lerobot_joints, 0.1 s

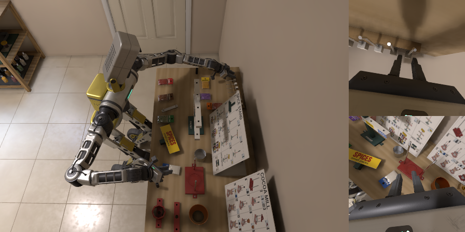R joints 91 93 -79 109 -62 58 -59, 445 -353 217, 55 52 -66, 83 -44 34, 26. L joints 55 52 -52 58 38 -37 36, 666 523 48, 77 29 -57, -35 94 0, 26. Torso joints 281. Base. Camera 641 -757 1402, -18 51 -84, 96 28 -4
{"right_j1.pos": 90.7, "right_j2.pos": 93.0, "right_j3.pos": -79.2, "right_j4.pos": 109.0, "right_j5.pos": -62.5, "right_j6.pos": 57.6, "right_j7.pos": -58.8, "right_grip.pos": 24, "left_j1.pos": 55.3, "left_j2.pos": 51.6, "left_j3.pos": -52.2, "left_j4.pos": 58.4, "left_j5.pos": 38.4, "left_j6.pos": -37.4, "left_j7.pos": 36.5, "left_grip.pos": 24, "t1.pos": 280.8, "forward.pos": 0.0, "left.pos": 0.0, "turn_left.pos": 0.0}

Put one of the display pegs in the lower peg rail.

{"right_j1.pos": 90.7, "right_j2.pos": 93.0, "right_j3.pos": -79.2, "right_j4.pos": 109.0, "right_j5.pos": -62.5, "right_j6.pos": 57.6, "right_j7.pos": -58.8, "right_grip.pos": 24, "left_j1.pos": 54.6, "left_j2.pos": 51.1, "left_j3.pos": -52.2, "left_j4.pos": 57.5, "left_j5.pos": 37.9, "left_j6.pos": -36.3, "left_j7.pos": 36.7, "left_grip.pos": 24, "t1.pos": 280.8, "forward.pos": 0.0, "left.pos": 0.0, "turn_left.pos": 0.0}
